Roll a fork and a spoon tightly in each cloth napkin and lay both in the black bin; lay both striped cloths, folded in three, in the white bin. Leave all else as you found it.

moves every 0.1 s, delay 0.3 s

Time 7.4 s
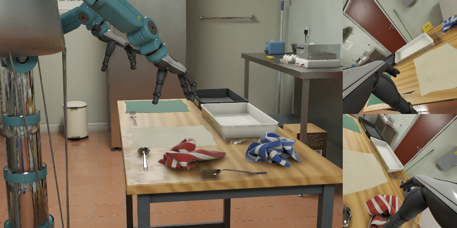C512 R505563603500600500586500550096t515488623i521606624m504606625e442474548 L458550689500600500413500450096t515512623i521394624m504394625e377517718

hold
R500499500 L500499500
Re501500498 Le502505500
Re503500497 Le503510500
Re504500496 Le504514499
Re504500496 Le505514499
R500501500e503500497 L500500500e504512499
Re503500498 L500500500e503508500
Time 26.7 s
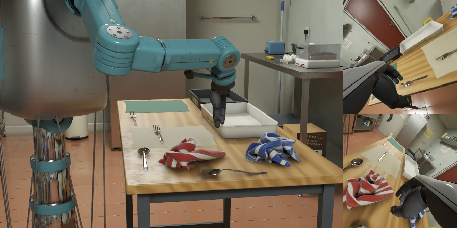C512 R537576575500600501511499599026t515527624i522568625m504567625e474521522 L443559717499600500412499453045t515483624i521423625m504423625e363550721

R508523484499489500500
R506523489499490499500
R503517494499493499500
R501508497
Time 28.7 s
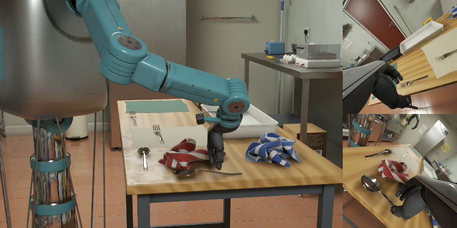C512 R533601562500600500486500599026t515527624i522568625m504567625e476527526 L443559717499600500412499453045t515483624i521423625m504423625e363550721

R500501500
hold
Rt500505500i500495500m500496500
hold
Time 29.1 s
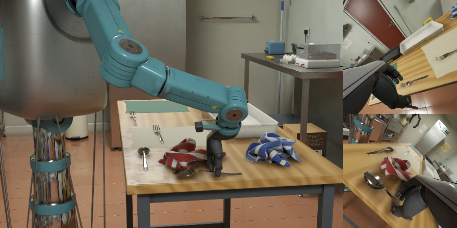C512 R533604562500600500486500599026t515527624i522568625m504567625e476528526 L443559717499600500412499453045t515483624i521423625m504423625e363550721

Rt500505500i500495500m500496500
Rt500504500i500495500m500495500
Rt500504500i500495500
Rt500504500i500495500m500495500
Rt500504500i499495500m500495500
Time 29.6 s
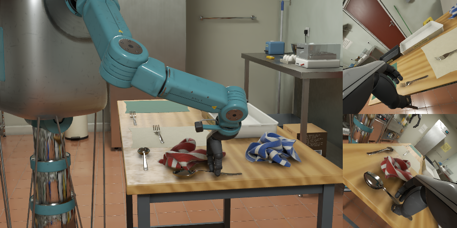C512 R533604562500600500486500599016t515532624i522562625m504563625e476528526 L443559717499600500412499453045t515483624i521423625m504423625e363550721

Rt500504500i500494500m500495500
Rt500505500i500494500m500495500
Rt500499500i500500499m500495500
Rt500503499i499497499m500500499
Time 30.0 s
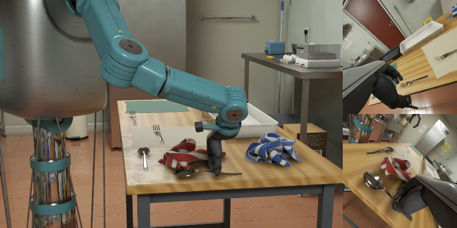C512 R533604562500600500486500599005t515536625i521557626m504557625e476528526 L443559717499600500412499453045t515483624i521423625m504423625e363550721

Rt501508497i499495498m500500499
Rt501510497
Ri500495498
Rt501506498i500495498m501499499
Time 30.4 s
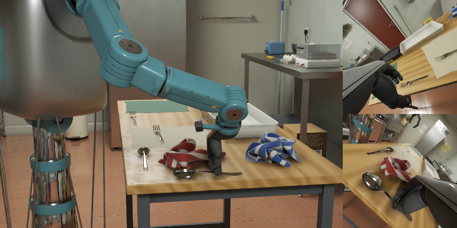C512 R533604562500600500486500599003t515536625i521554626m504554625e476528526 L443559717499600500412499453045t515483624i521423625m504423625e363550721

hold
Rm500499500
Rt500502499i500498499
R499500500t500500501i499500500m500501500
Rt500499500i500501500m500502500
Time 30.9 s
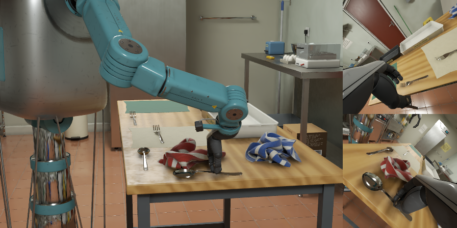C512 R533604562500600500486500599000t515541623i521554625m504553624e476528526 L443559717499600500412499453045t515483624i521423625m504423625e363550721

R500499500t500498500i500502500m500503500
R500499500t500497500i500502500m500503500
R500498500t500496500i500503500m500503500
Rt500490501i500510500m500509501
R500498500t500489501i500511500m500510501
R498499500
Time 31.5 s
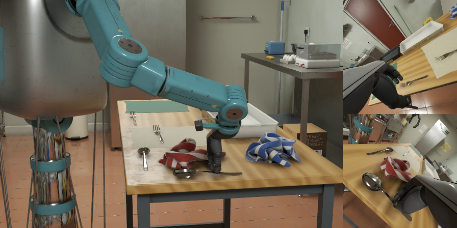C512 R533603562500600500486500599002t515539623i521556625m504556624e476528526 L443559717499600500412499453045t515483624i521423625m504423625e363550721

R493501499t500495500m500504500
R489503498
R488503498
R488502498
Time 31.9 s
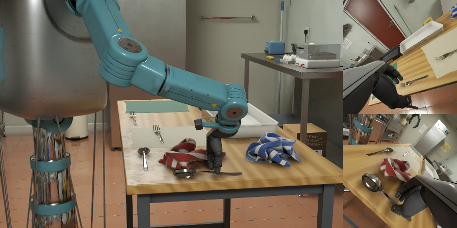C512 R532603562500600500486500599023t515528624i521566625m504566625e475527525 L443559717499600500412499453045t515483624i521423625m504423625e363550721

R489502498
R491502499
hold
hold
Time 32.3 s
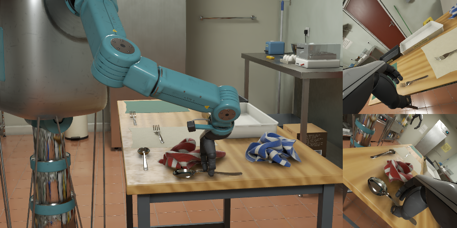C512 R527604561500600500486500599025t515527624i521567625m504567625e470527524 L443559717499600500412499453045t515483624i521423625m504423625e363550721

hold
R500502499
R501503498t500502500i500497500m500498500
Rt500504500i500495500m500495500
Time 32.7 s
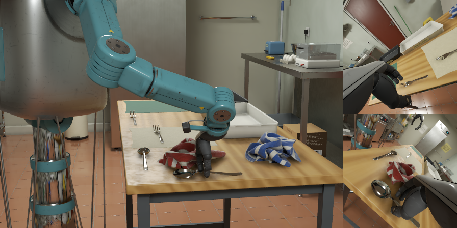C512 R525604561500600500486500599025t515527624i521567625m504567625e469528524 L443559717499600500412499453045t515483624i521423625m504423625e363550721

Ri500495500
R500500500t500504500i500495500m500495500
Rt500503500i500495500m500495500
Rt500503500i500495500m500495500
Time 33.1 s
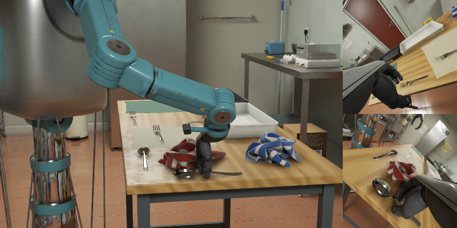C512 R525605561500600500486500599018t515530624i521563625m504563625e470528524 L443559717499600500412499453045t515483624i521423625m504423625e363550721

Rt500503500i500494500m500495500
Rt500504500i500494500m500495500
Ri500494500m500495500
Rt500504500m500495500
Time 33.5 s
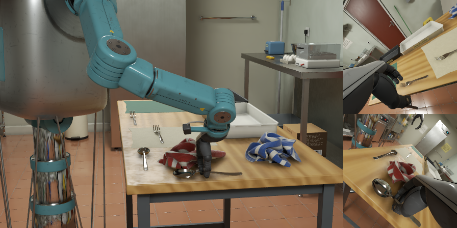C512 R525605561500600500486500599008t515533624i521557626m504557625e470528524 L443559717499600500412499453045t515483624i521423625m504423625e363550721

Rt500504500m500496500
Rt500503499i500496498m500499499
Rt501507497i499493497m500499498
Rt501511496i499492497m500498498
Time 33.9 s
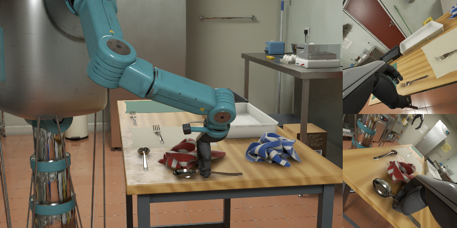C512 R525605560500600500486500599000t515537624i521552626m504552626e470528524 L443559717499600500412499453045t515483624i521423625m504423625e363550721

Ri499493497
Ri499492497m500498499
Rt502509497
hold
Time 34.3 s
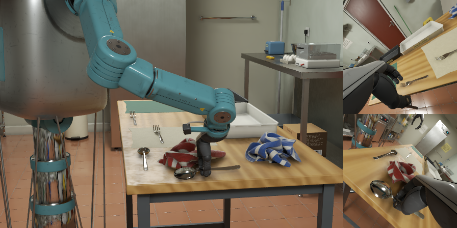C512 R525605561500600500486500599000t514540623i521549625m504550624e470528524 L443559717499600500412499453045t515483624i521423625m504423625e363550721

Rm500498500
hold
R500496500
R500492500i500491497
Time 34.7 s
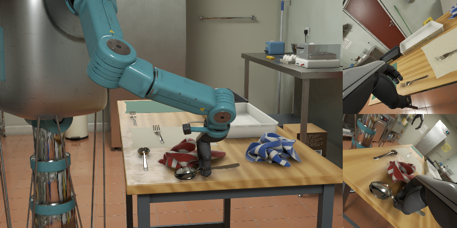C512 R525605561500600500486500599000t514541623i520549625m504550624e470528524 L443559717499600500412499453045t515483624i521423625m504423625e363550721

R500491500
R499491501
R500490501t502510497
R500490501m500498499
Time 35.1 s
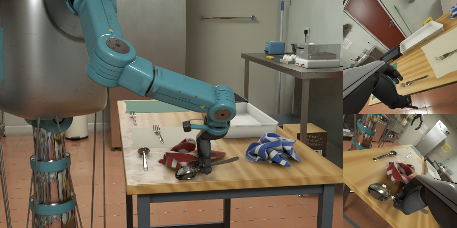C512 R525602561500600500486500599000t514540623i522548625m504549624e469527523 L443559717499600500412499453045t515483624i521423625m504423625e363550721

R500491500t502507499i498494498m500499500
R500492500t501503499i499496498
R500494501t501504499
Rt502505499
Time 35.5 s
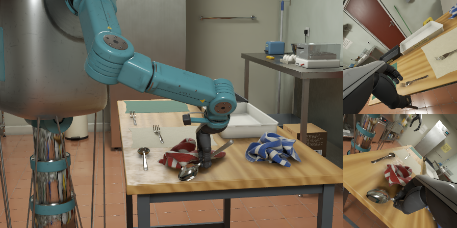C512 R525598561500600500486500599000t514540624i522548625m504549624e468525522 L443559717499600500412499453045t515483624i521423625m504423625e363550721

R500500500
hold
R500501500
R500504501
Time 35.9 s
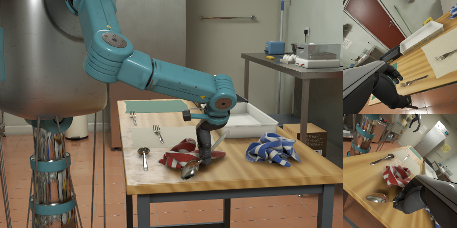C512 R525597561500600500486500599000t514539624i521544624m504549624e468525522 L443559717499600500412499453045t515483624i521423625m504423625e363550721

R500507502
R500508503
R500509503
R500509503
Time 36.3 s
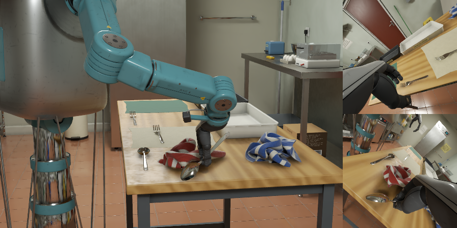C512 R525598561500600500486500599000t513539624i521545624m504549624e469525522 L443559717499600500412499453045t515483624i521423625m504423625e363550721

R500509503
R500508503
R500508503t502505499e503502502
R500505502t501502500e503500501
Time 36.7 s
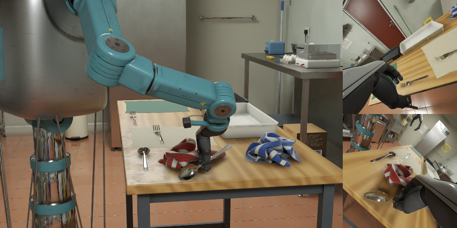C512 R525602563500600500486500599000t513539624i521545624m504549624e469527524 L443559717499600500412499453045t515483624i521423625m504423625e363550721

Rt500499500i500501500m500501500e502499500
Ri500502501m500502500
Rt501499499i500503501m500503500
Rt502499499i500504501m500503500
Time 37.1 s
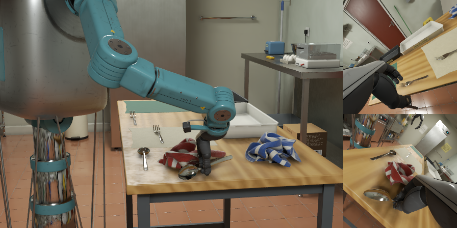C512 R526604564500600500486500599000t512537625i521544623m504549624e470528524 L443559717499600500412499453045t515483624i521423625m504423625e363550721

Rt502495500i501508502m500507501
Rt502491500i501517502m500512501
Rt502487500i501521502m500515500
Rt502490500i500517500m500512500
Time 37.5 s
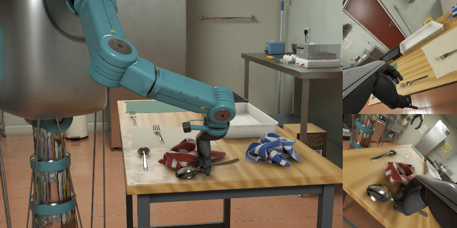C512 R526604563500600500486500599000t512534624i521546624m504553624e470528524 L443559717499600500412499453045t515483624i521423625m504423625e363550721

Rt501496500i500511499
Rt501500500
hold
Rt500501500
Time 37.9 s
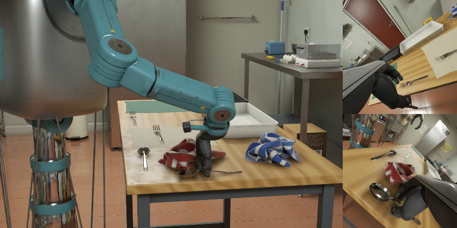C512 R526604563500600500486500599030t515523624i522567626m504569625e470528524 L443559717499600500412499453045t515483624i521423625m504423625e363550721

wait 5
R500499500
hold
hold
hold
hold
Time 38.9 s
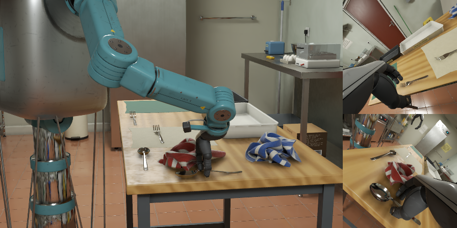C512 R526604563500600500486500599030t515524624i522569625m504569625e470527524 L443559717499600500412499453045t515483624i521423625m504423625e363550721

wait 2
R501499499500499500500t500505500i499496500m500496500
R501499498501498500500
R501499498501497500500t500505500m500496500
R501499498500497500500t500504500i500496500m500496500
R501499499500497500500t500504500m500496500
R501499498500497501500t500499500i500501500m500501500
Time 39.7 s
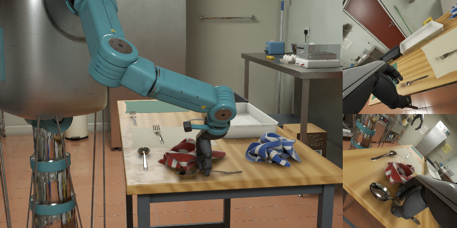C512 R526604563500600500484500599022t515528624i521566625m504566625e471527524 L443559717499600500412499453045t515483624i521423625m504423625e363550721

Rt500504499i500498500m500499500
R500500499500499500500t500501500i500499500
Rt500502500i500499500m500499500
Rt500505498i500497499m500498499
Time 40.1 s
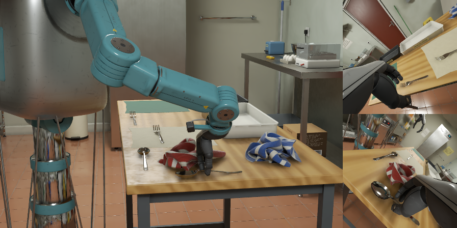C512 R526603562499600500480499598018t515531624i521564625m504564625e472527524 L443559717499600500412499453045t515483624i521423625m504423625e363550721

Rt500503500i500496500m500496500
Rt500502501
Ri500497501m500496501
Rt500503500i500496500m500496500
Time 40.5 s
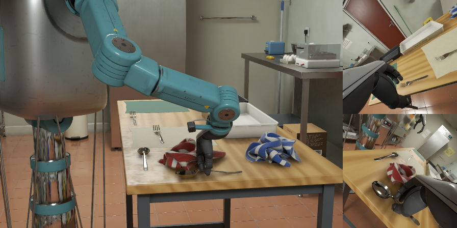C512 R526603562500600501480499598011t515535623i521561625m504561625e472527524 L443559717499600500412499453045t515483624i521423625m504423625e363550721

Rt500505500i500495500m500495500
Rt500505500i500495500m500495500
Rt500501500i500498500m500499500
Rt500505498i500498499m500499499
